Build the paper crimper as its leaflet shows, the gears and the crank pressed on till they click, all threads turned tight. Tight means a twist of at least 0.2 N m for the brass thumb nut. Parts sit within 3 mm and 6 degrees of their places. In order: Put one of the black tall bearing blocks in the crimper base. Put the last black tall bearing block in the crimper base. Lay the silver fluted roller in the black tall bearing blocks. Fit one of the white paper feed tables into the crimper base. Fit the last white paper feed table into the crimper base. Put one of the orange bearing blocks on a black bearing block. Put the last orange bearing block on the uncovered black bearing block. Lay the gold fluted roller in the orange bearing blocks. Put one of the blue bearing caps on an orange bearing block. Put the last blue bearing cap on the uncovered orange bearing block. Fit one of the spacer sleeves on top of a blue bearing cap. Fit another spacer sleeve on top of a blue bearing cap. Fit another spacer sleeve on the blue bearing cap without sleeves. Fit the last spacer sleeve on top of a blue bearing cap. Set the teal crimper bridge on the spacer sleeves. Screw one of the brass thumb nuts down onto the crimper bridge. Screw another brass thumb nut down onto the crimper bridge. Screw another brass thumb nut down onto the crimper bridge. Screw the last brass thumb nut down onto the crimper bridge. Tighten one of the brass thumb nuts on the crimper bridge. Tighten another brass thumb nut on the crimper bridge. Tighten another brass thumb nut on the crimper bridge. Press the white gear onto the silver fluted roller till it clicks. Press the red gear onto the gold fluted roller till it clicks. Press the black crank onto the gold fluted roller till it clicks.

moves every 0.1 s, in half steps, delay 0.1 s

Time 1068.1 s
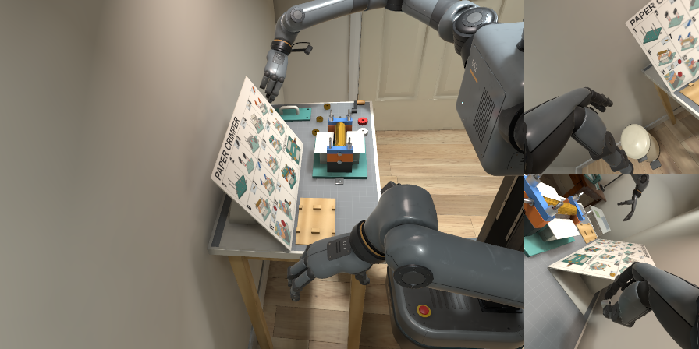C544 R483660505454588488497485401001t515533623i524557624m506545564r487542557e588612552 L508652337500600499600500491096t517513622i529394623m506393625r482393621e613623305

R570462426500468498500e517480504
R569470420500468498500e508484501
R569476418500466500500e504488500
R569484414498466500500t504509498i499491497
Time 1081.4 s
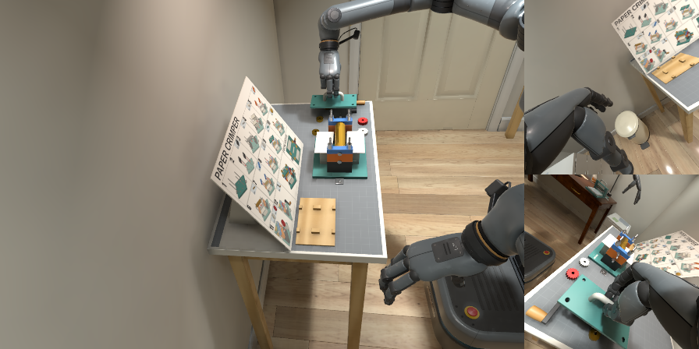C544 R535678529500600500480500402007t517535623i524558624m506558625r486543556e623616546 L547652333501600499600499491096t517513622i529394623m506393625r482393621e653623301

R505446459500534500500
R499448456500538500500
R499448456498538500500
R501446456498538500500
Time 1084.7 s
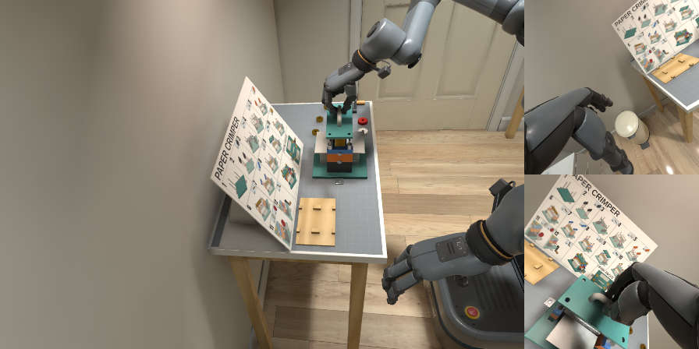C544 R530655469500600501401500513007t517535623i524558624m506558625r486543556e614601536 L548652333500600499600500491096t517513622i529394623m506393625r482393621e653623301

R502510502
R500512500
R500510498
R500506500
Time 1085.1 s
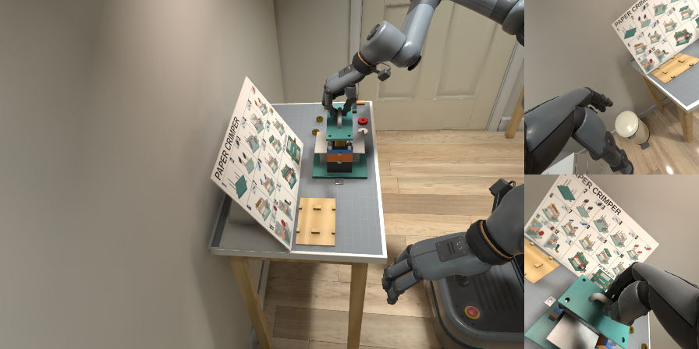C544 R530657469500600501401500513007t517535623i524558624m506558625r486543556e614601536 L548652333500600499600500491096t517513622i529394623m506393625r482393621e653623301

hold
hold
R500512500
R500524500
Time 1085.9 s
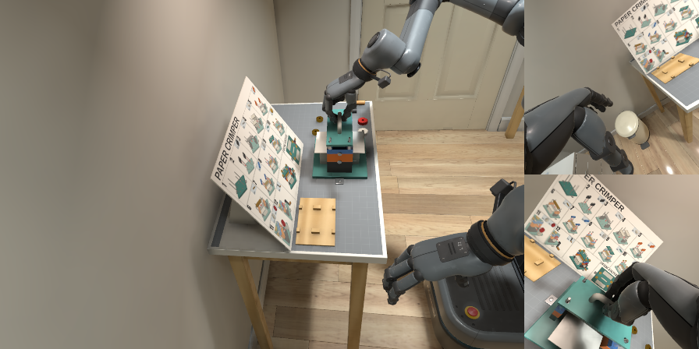C544 R531661469498600502401498513007t517534623i524558624m506558624r486543556e613603536 L548652333500600499600500491096t517513622i529394623m506393625r482393621e653623301

hold
Rt503515495
hold
hold
R500510504496500498500
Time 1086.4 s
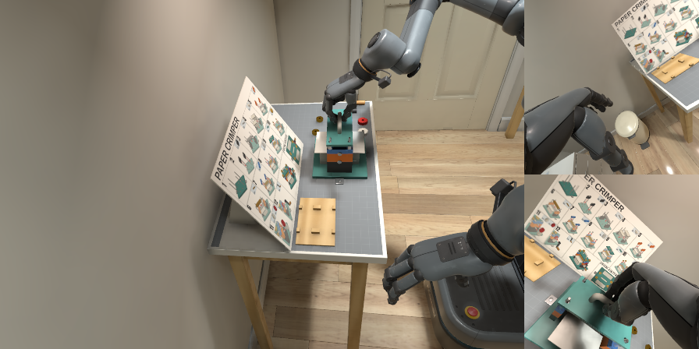C544 R530661469498600502401498513007t517534623i524558624m506557624r486543556e613603536 L548652333500600499600500491096t517513622i529394623m506393625r482393621e653623301

R498512504492502499500
R498512504492502499500
hold
hold
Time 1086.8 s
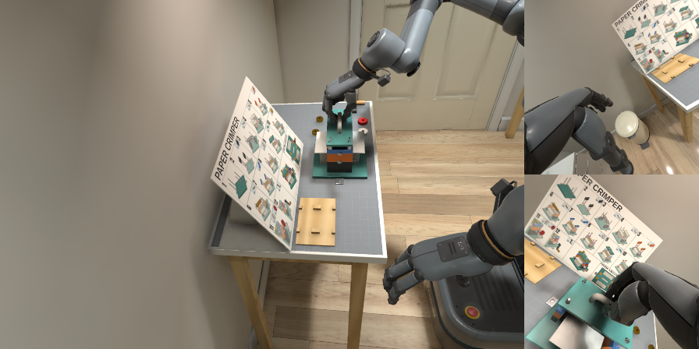C544 R530661469498600497401499513007t517534623i524558624m506557624r486543556e614603538 L548652333500600499600500491096t517513622i529394623m506393625r482393621e653623301

R500506502
R500500502
R500494500
R500490500
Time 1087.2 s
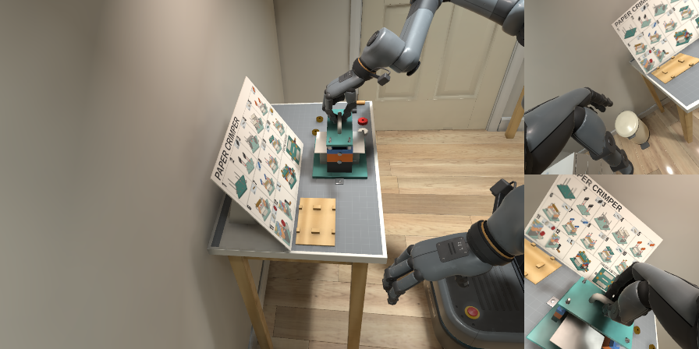C544 R530661469499600497401499513007t517534623i524558624m506557624r486543556e614603538 L548652333500600499600500491096t517513622i529394623m506393625r482393621e653623301

R500490500
hold
hold
R500498500
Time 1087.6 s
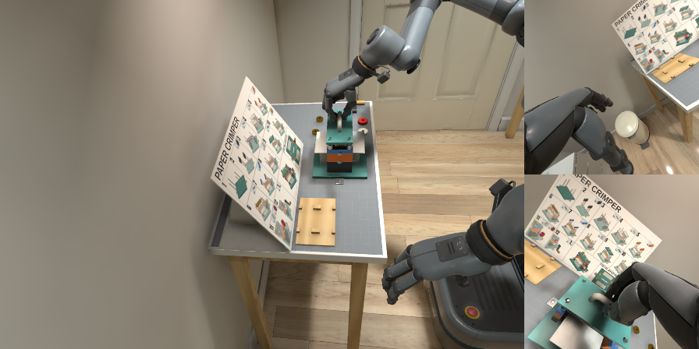C544 R531660469499600497401499514007t517534623i524558624m506558625r486543556e614603538 L548652333500600499600500491096t517513622i529394623m506393625r482393621e653623301

hold
R500498502
R502500504498498498500
R502506502
R500510502
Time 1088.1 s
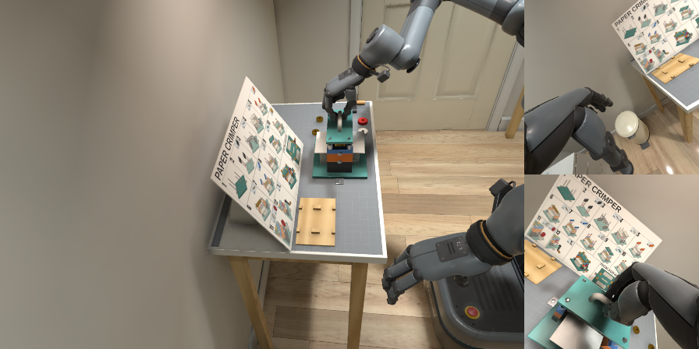C544 R531660469500600496401500513007t517534623i524558624m506557624r486543556e615603538 L548652333500600499600500491096t517513622i529394623m506393625r482393621e653623301

R500510500
R500510500t501515495
hold
R502508500
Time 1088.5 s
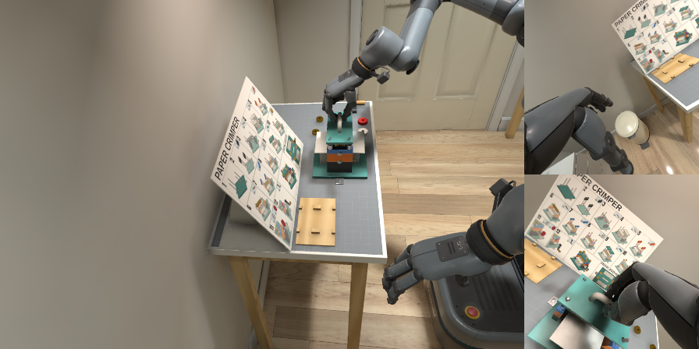C544 R531661470499600496401500513007t517534623i524558624m506558625r486543556e615604538 L548652333500600499600500491096t517513622i529394623m506393625r482393621e653623301

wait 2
R502502500
R502498500
R502490500
R502486500
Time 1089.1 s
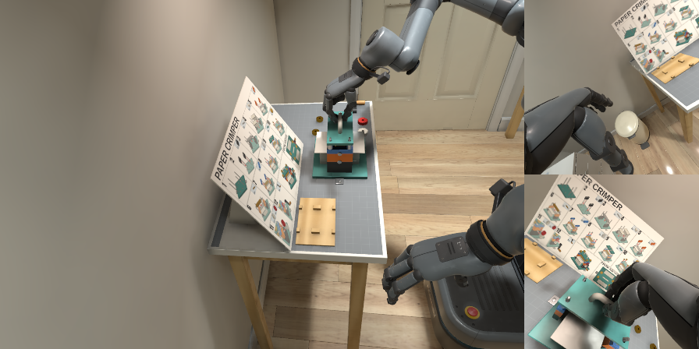C544 R531661469500600496401500513007t517534623i524558624m506558625r486543556e615604538 L548652333500600499600500491096t517513622i529394623m506393625r482393621e653623301

R502490500
hold
hold
hold
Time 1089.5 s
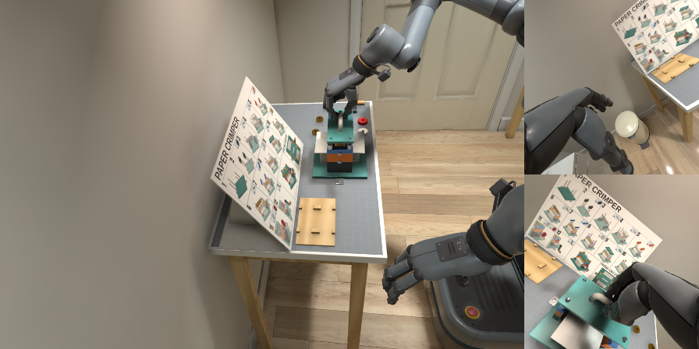C544 R531660469500600496401500513007t517534623i524558624m506558625r486543556e615603538 L548652333500600499600500491096t517513622i529394623m506393625r482393621e653623301

R500502502
R502506500
R502508500
R500508500
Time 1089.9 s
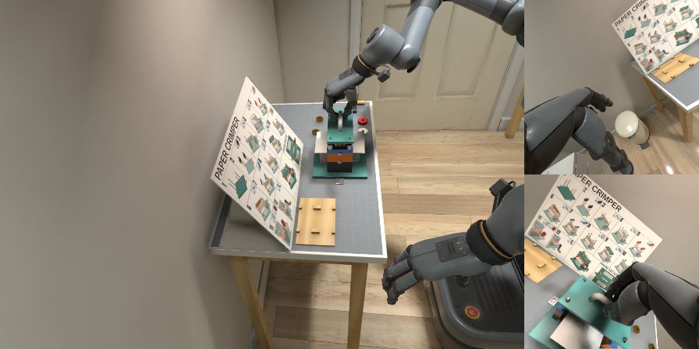C544 R531660469500600496401500513007t517534623i524558624m506558625r486543556e615603538 L548652333500600499600500491096t517513622i529394623m506393625r482393621e653623301

R500508500
R500508500
R500504500
hold
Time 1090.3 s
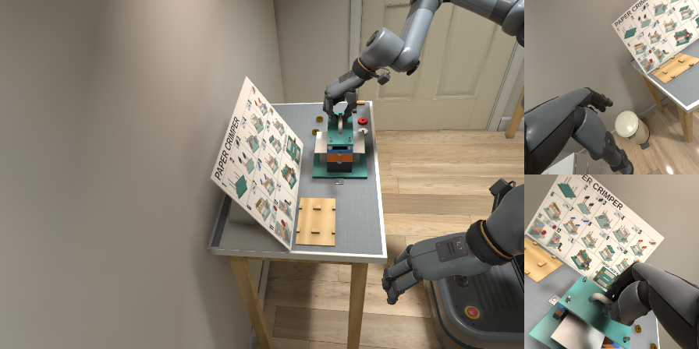C544 R531662469500600496401500513007t517534623i524558624m506558625r486543556e615604538 L548652333500600499600500491096t517513622i529394623m506393625r482393621e653623301

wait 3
R500502502t501508498i500497499m500496498
Rt500499500i500499500m500499500
Ri500501500m500501500
Rt500498500i500502500m500502500
Rt500498500i500502500m500503500
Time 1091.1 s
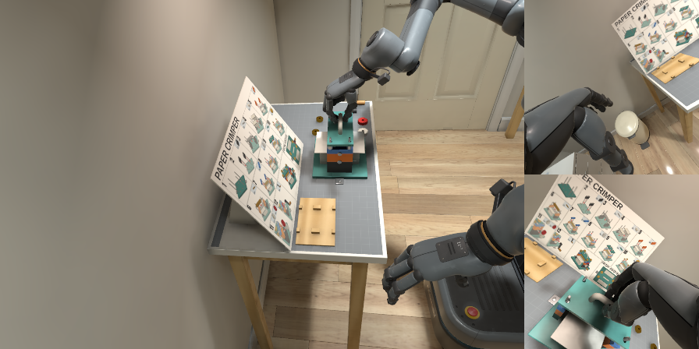C544 R531662469500600496401500513009t517533624i525559625m506558625r486543556e615604538 L548652333500600499600500491096t517513622i529394623m506393625r482393621e653623301

Rt500498500i500503500m500503500
Rt500492500i501508500m500509500r500499504
Rt500490500i501511500m500511500r500497506
Rt500492500r500498507
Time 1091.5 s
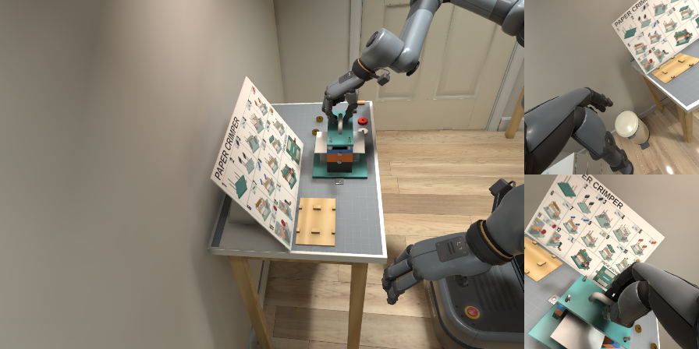C544 R531662470500600496401500513020t517528624i525565624m506565625r487542558e615604538 L548652333500600499600500491096t517513622i529394623m506393625r482393621e653623301

Rr500499506
Rr500500505
hold
hold
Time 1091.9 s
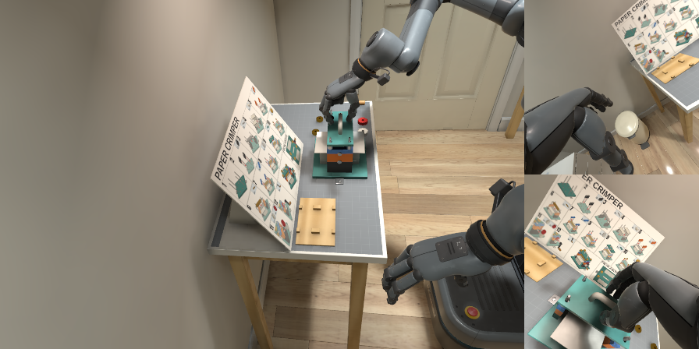C544 R531662470500600496401500513033t517522624i526572625m506572625r487541565e615604538 L548652333500600499600500491096t517513622i529394623m506393625r482393621e653623301

hold
R500486500
R500464500500498500500e506476497
R497444508500488500500e517472504
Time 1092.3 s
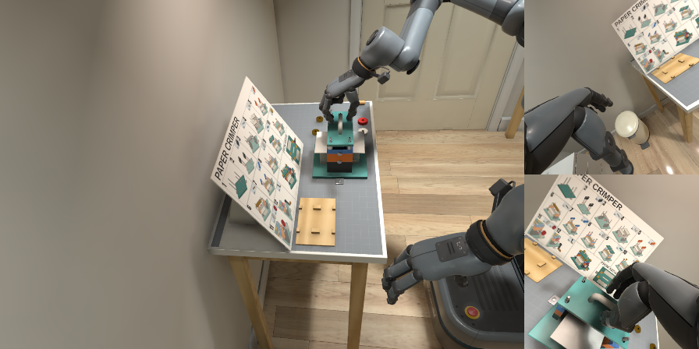C544 R531659470500600496401500512033t517522624i526572625m506572625r487541566e615602538 L548652333500600499600500491096t517513622i529394623m506393625r482393621e653623301

R493432523502476502500e525476511
R485438544502468502500
R477454563500464500500
R476482577500464500500
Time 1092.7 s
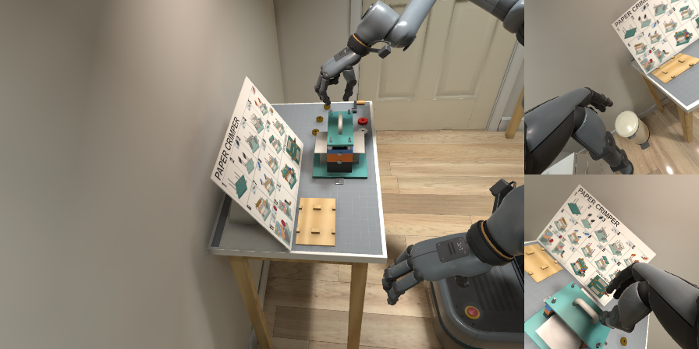C544 R529647476500600497400499494033t517522624i526572625m506572625r487541566e620599541 L548652332500600499600500491096t517513622i529394623m506393625r482393621e653623301

R477506581500464500500
R481526581502462500500
R484542576502462502500
R485554568500462502500
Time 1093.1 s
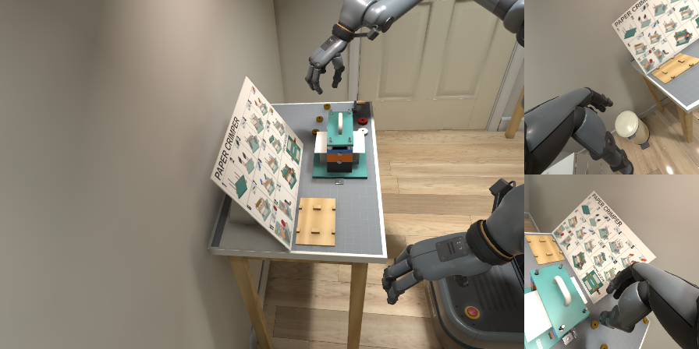C544 R524651495500600497407499463033t517522624i526572625m506572625r487541566e627602546 L548652333500600499600500491096t517513622i529394623m506393625r482393621e653623301

R489562564500464502500
R492568557502464502500e494524503
R494572553502462502500e484528498
R495574549502462502500
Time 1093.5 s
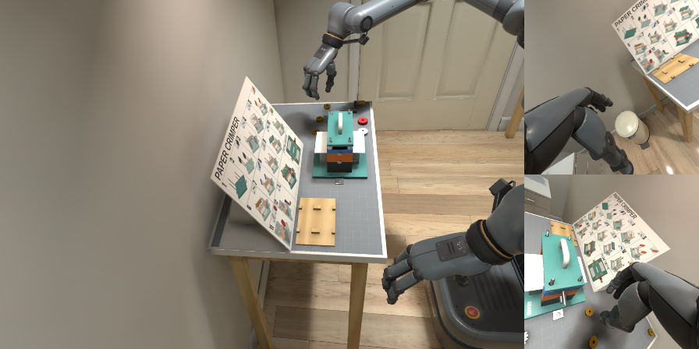C544 R522665508500600498420499440033t517522624i526572625m506572625r487541566e626608547 L548652333500600499600500491096t517513622i529394623m506393625r482393621e653623301

R497576545502462502500
R499578542500464502500
R498580538500464500500
R500572532502468500500
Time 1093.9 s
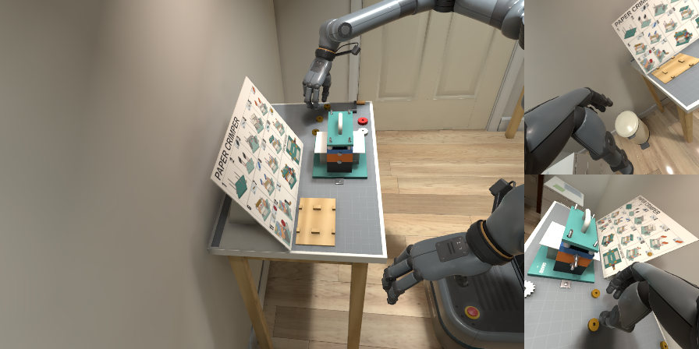C544 R521680516500600498437498423033t517522624i526572625m506572625r487541566e622615546 L548652333500600499600500491096t517513622i529394623m506393625r482393621e653623301

R501554524502474502500
R502532514500484502500
R503514506500492500500
hold
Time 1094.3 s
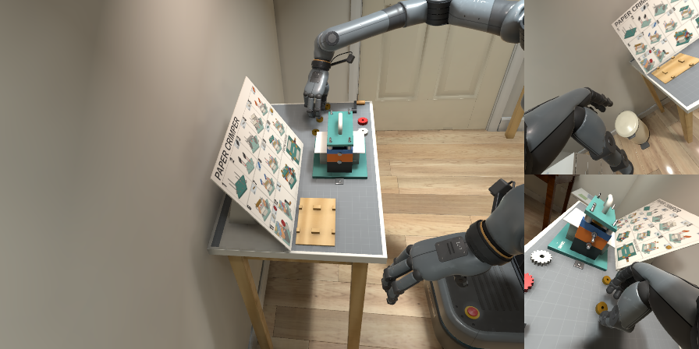C544 R522691521500600498450498413033t517522624i526572625m506572625r487541566e617623542 L548652333500600499600500491096t517513622i529394623m506393625r482393621e653623301

hold
hold
R500514500
R500528500e498502496
R500534500e495504494
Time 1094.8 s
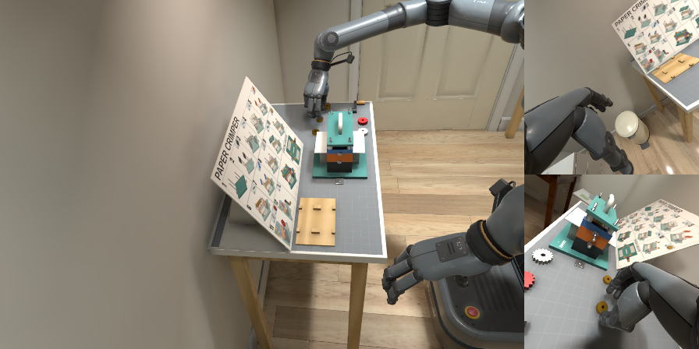C544 R522693521500600498451498413033t517522624i526572625m506572625r487541566e616624542 L548652333500600499600500491096t517513622i529394623m506393625r482393621e653623301

R500526500e496510496
R502516500
R500506500
hold
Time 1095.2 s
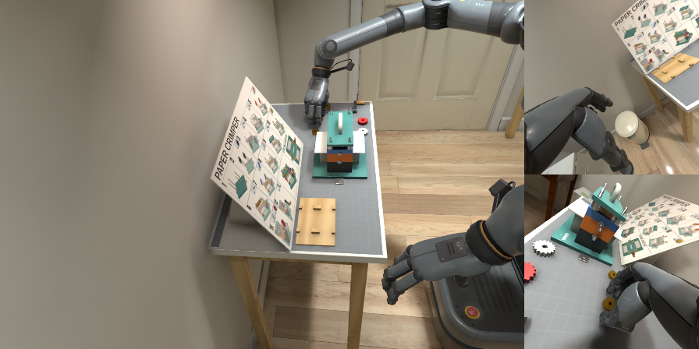C544 R522697521500600498451498413033t517522624i526572625m506572625r487541566e615626541 L548652333500600499600500491096t517513622i529394623m506393625r482393621e653623301

hold
Rt500503500i500498500m500497500
Rt500506500i500495500m500495500
Rm500495500
Rt500505500i500495500m500494500
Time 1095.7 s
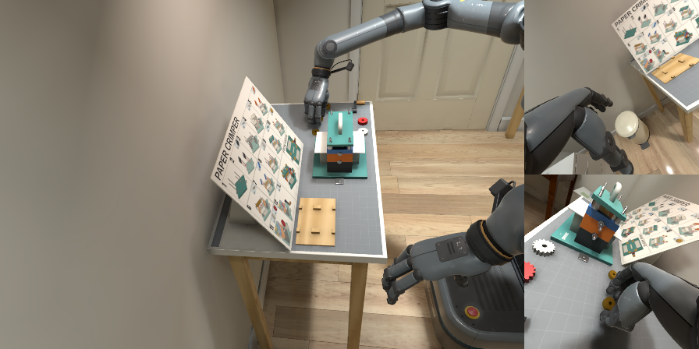C544 R522698521500600498451498413027t517525624i526569625m506568625r487541566e615626541 L548652333500600499600500491096t517513622i529394623m506393625r482393621e653623301

Rt500504500i500495500m500494500
Rt500504500i500495500m500494500
Rt500499500i500495500m500499500
Rt500502499i500499500m500498499
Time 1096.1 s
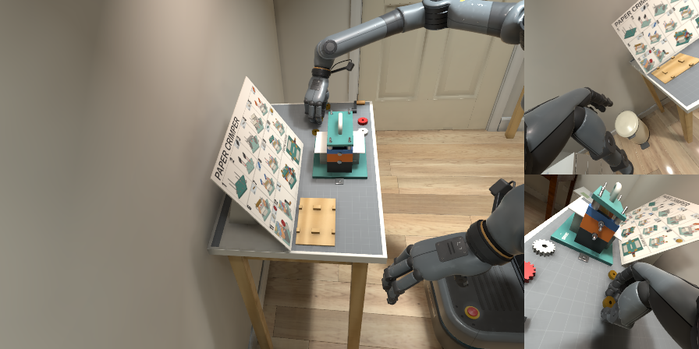C544 R522697521500600498451498413019t517528624i525564625m506563625r487541566e615626541 L548652333500600499600500491096t517513622i529394623m506393625r482393621e653623301

Rt501508498i500498499m500496498r500500499
Rt501514497i500497499m500494498r500500497
R500496500t501510498m500496499
R500482500t500509498i500495499m500495498r500500497
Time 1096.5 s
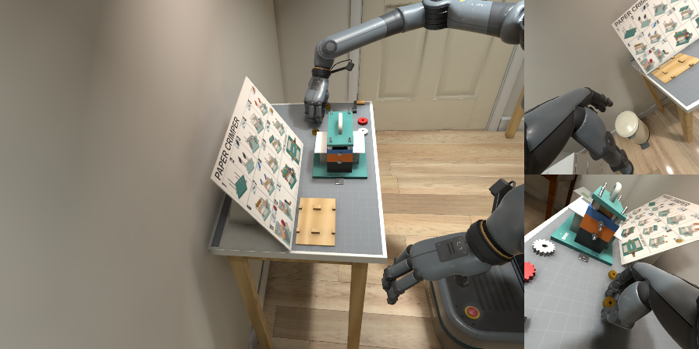C544 R522698521500600498451498413017t517529623i525564625m506562625r487541565e615626541 L548652333500600499600500491096t517513622i529394623m506393625r482393621e653623301

R500468500r500500497
R500476500
R500490500t501510497r500500497
R500498500m500494498r500500497
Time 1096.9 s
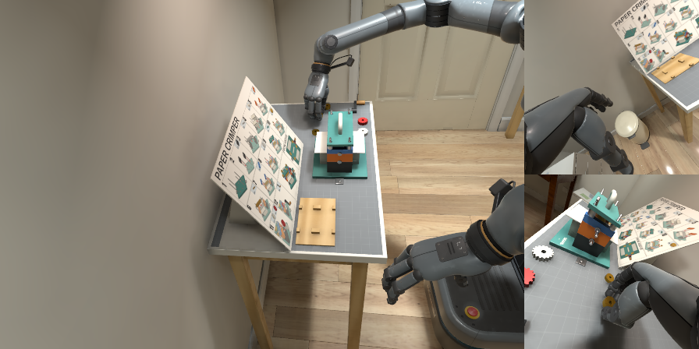C544 R522693521500600498451498413017t517530624i525564625m506563625r487541561e616624542 L548652333500600499600500491096t517513622i529394623m506393625r482393621e653623301

hold
Ri500494498r500501497
R500492500t501511497e500492500 L502492500e500490500
R500482500e502478500 L500482500e500480500
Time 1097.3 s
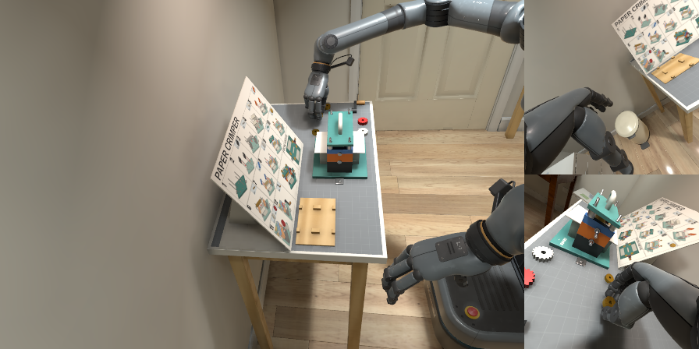C544 R522693521500600498451498413017t517530623i525563625m506562625r487541558e616623542 L548652333500600499600500491096t517513622i529394623m506393625r482393621e653623301

R500468500r500501499e502466502 L500470500e500468498
R502460500e502460502 L500458500e500460500
R502452500e504460504 L502452500e498462500
R500456500e502464502 L500456500e500466498
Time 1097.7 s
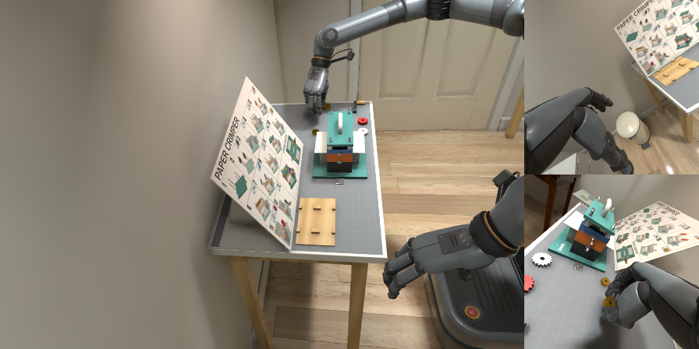C544 R522687521500600498451498413016t517530623i525563625m506562625r487542557e616618542 L548646333500600499600500491096t517513622i529394623m506393625r482393621e653617301

R500460500e502460502 L500460500e500462500
R500466500e500464500 L500466500e500464500
R500466500e502468502 L500468500e500468500
R500470500e502470502 L500470500e502472498
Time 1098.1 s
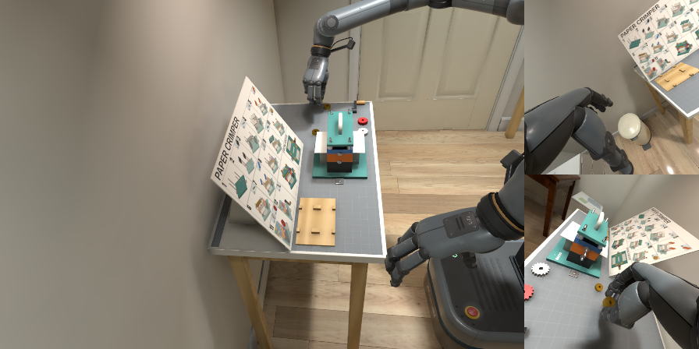C544 R522677521500600498451498413016t517530623i525563625m506562625r486542556e616608542 L548636333500600499600500491096t517513622i529394623m506393625r482393621e653607301

R500464500e502464500 L502464500e502466500
R500462500e500458500 L502460500e502458500
R500462500e500460500 L500462500e500460500
R500464500e502466502 L500466500e500466500
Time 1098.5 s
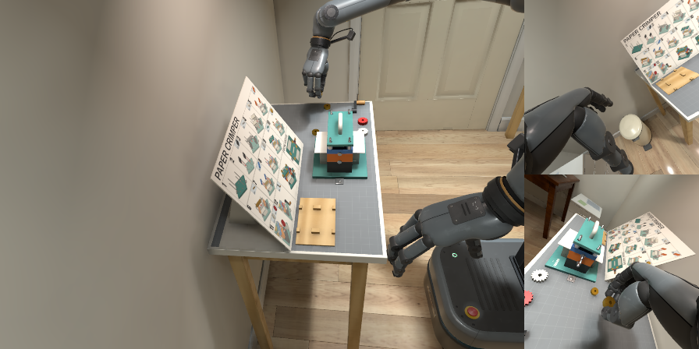C544 R522669521500600498451498413016t517530623i525563625m506562625r486542556e616600542 L548628333500600499600500491096t517513622i529394623m506393625r482393621e653599301

R500470500e502470502 L500470500e500470500
R500470500e502470502 L500470500e502472498
R500466500e502464502 L500466500e500466498
R500460500e500458500 L500460500e500458500
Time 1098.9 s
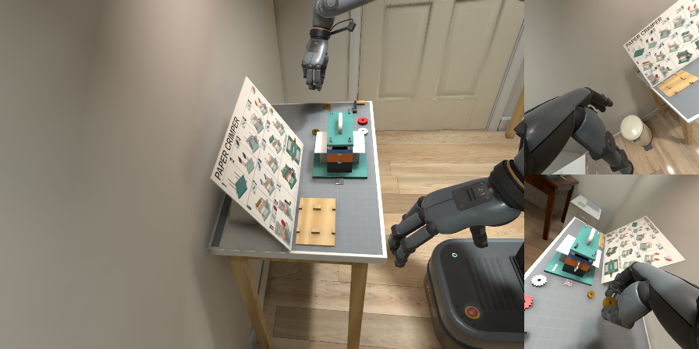C544 R522663521500600498451498413016t517530623i525563625m506562625r486542556e616595542 L548622333500600499600500491096t517513622i529394623m506393625r482393621e653595301

R500464500e502462500 L502464500e502462500
R500464500e502462502 L500466500e500460500
R500472500e500466500 L500470500e500464500
R500480500e502474500 L500480500e502474500
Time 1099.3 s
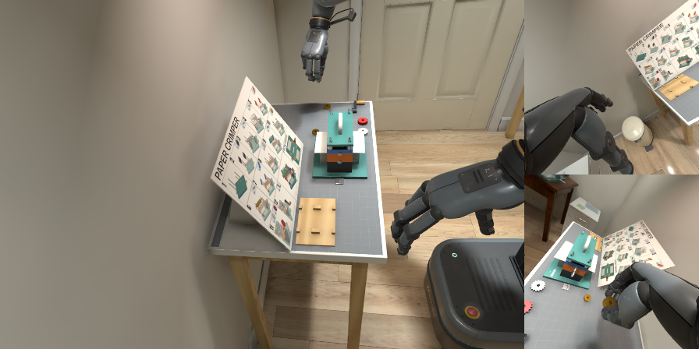C544 R522655521500600498451498413016t517530623i525563625m506562625r486542556e616587542 L548614333500600499600500491096t517513622i529394623m506393625r482393621e653586301

hold
hold
hold
hold
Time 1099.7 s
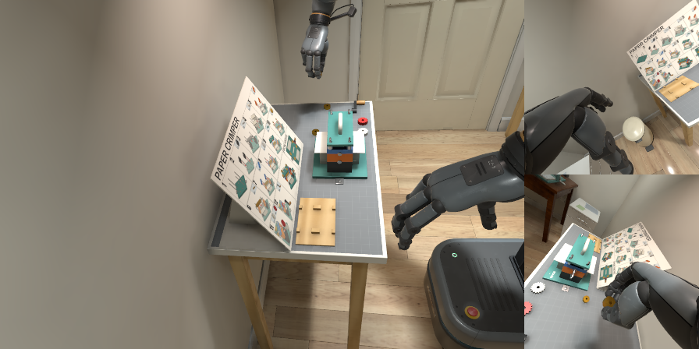C544 R522653521500600498451498413016t517530623i525563625m506562625r486542556e616584542 L548612333500600499600500491096t517513622i529394623m506393625r482393621e653583301

hold
R504492485500486500500
R509486469500470500500
R511482454500458500500
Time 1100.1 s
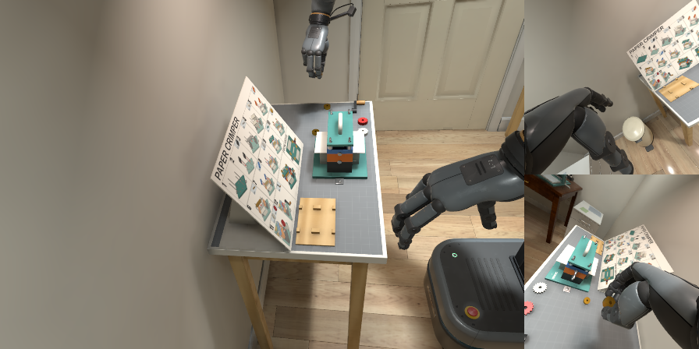C544 R523651518500600498460498408016t517530623i525563625m506562625r486542556e615584541 L548611333500600499600500491096t517513622i529394623m506393625r482393621e653583301

R516482446502452500500
R520484443502448500500t501512497m500493497
R524488443500446500500
R526492445500446500500e471498473
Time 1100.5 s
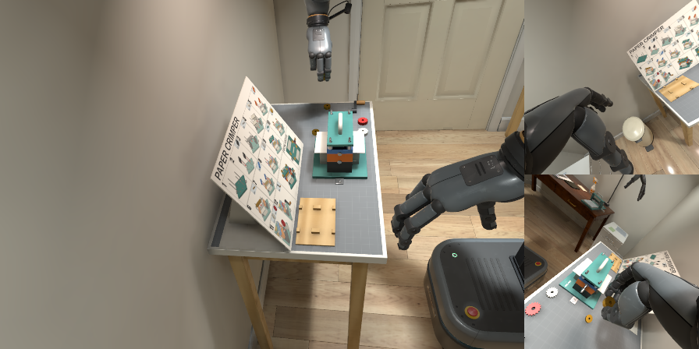C544 R526649507500600499492499400016t517530623i525563625m506562625r486542556e611584537 L548612333500600499600500491096t517513622i529394623m506393625r482393621e653583301

R528496445500448498500
R530500446500448498500
R532508448500448500500
R535516452500446500500
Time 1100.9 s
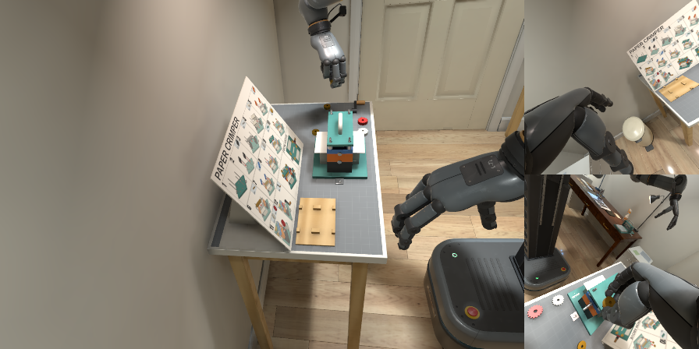C544 R533649494500600499536499407016t517529623i525563625m506562625r486542556e605585531 L548612333500600499600500491096t517513622i529394623m506393625r482393621e653583301

R533524456500448498500
R530534462500448498500e478512468
R525544471500450500500
R514544482500460500500
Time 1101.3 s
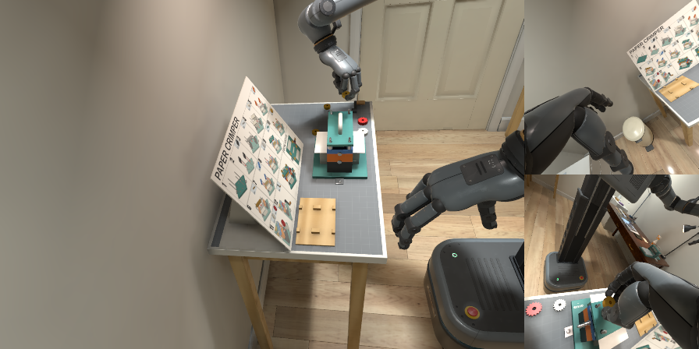C544 R539654486501600499566499425016t517529623i525563625m506562625r486542556e602588526 L548611333500600499600500491096t517513622i529394623m506393625r482393621e653583301

R507538491502474498500
R502520498502488500500
hold
R500500502
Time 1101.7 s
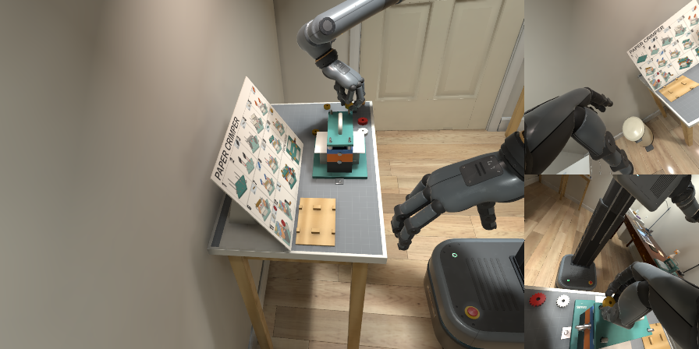C544 R540661484501600500578499437016t517529623i525563625m506562625r486542556e599591521 L548612333500600499600500491096t517513622i529394623m506393625r482393621e653583301

hold
hold
R500502502500500498500
R498508502
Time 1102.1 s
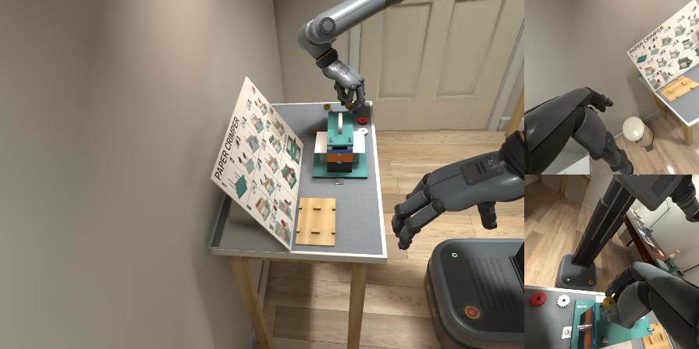C544 R540661485502600500578499437016t517529623i525563625m506562625r486542556e599592521 L548612333500600499600500491096t517513622i529394623m506393625r482393621e653583301

R498510502498500498500
R500510500
R500508500500500500500
R500508500
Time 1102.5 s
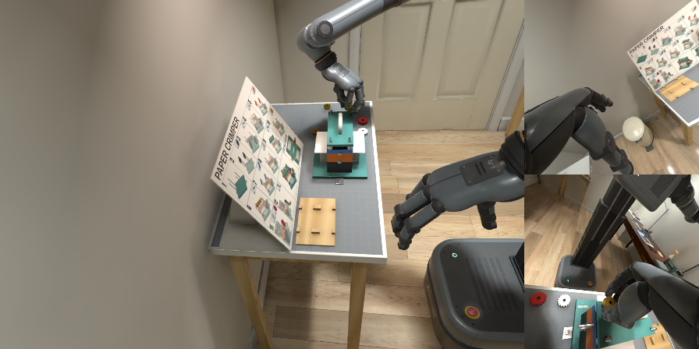C544 R540664485503600499578497437016t517530623i525563625m506562625r486542556e598593519 L548611333500600499600500491096t517513622i529394623m506393625r482393621e653583301

hold
hold
hold
R500502502
R500506500
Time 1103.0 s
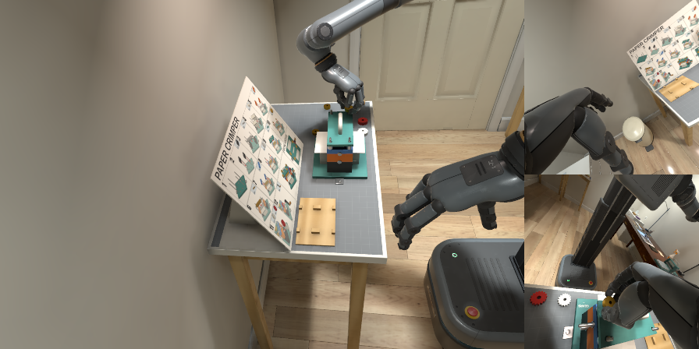C544 R540664485503600499578497437016t517530623i525563625m506562625r486542556e598593519 L548612333500600499600500491096t517513622i529394623m506393625r482393621e653583301

R500508500500500498500
R500508500500508498500
R500506500500544500500e520496536
R500502502498582500500
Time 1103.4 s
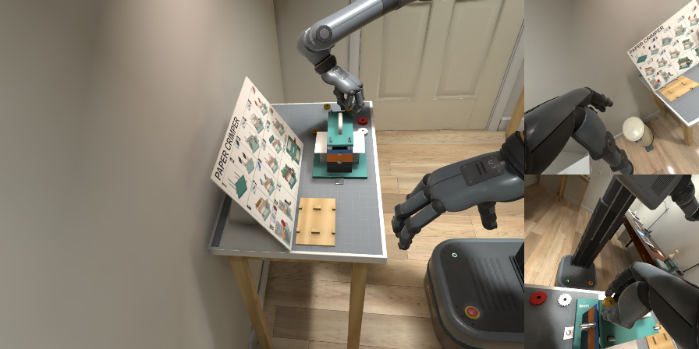C544 R540666485504600499574497432016t517530623i525563625m506562624r486542556e600594522 L548612332500600499600500491096t517513622i529394623m506393625r482393621e653583301

R500502502496602500500
R500502502492606499500e572482587
R500502504484606500500
R503502506478602500500
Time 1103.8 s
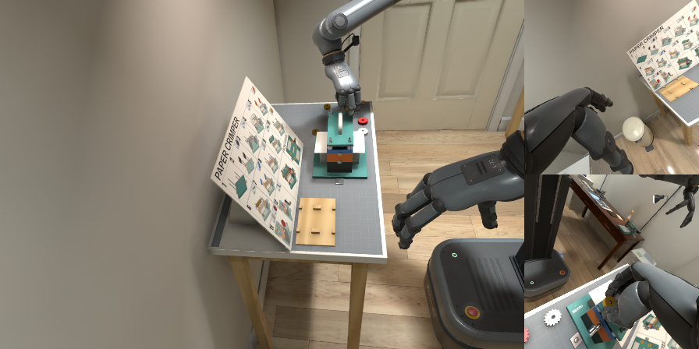C544 R540666485501600494509494401016t517530623i525563625m506562625r486542556e615590540 L548611333500600499600500491096t517513622i529394623m506393625r482393621e653583301

R502502504484586502500
R500502502492568501500
R500502502498558500500i499492498e529452521
R498502502500554502500
